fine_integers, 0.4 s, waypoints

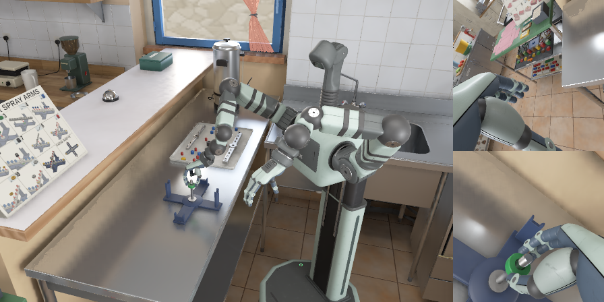R 531 -230 102, 18 17 -97, 68 -73 0, 25, tips 14 20 104, 20 59 105, 5 57 105, -9 36 47. L 494 268 354, 0 0 -100, -100 0 0, 81, tips 13 10 103, 18 -89 104, 3 -89 105, -11 -90 102. Base. Camera 975 1039 1005, -38 -79 -49, -90 43 0
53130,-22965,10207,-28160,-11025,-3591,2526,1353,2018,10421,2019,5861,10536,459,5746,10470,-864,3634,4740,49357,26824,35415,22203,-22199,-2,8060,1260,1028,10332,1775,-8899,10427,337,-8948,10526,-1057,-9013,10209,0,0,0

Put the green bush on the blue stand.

53166,-22940,5737,-28153,-11036,-3607,1018,1466,2816,10242,1966,5346,10424,530,5428,10390,-860,3590,4691,49401,26822,35391,22208,-22204,-3,8060,1260,1028,10332,1776,-8899,10427,337,-8949,10526,-1057,-9013,10209,0,-4,-1
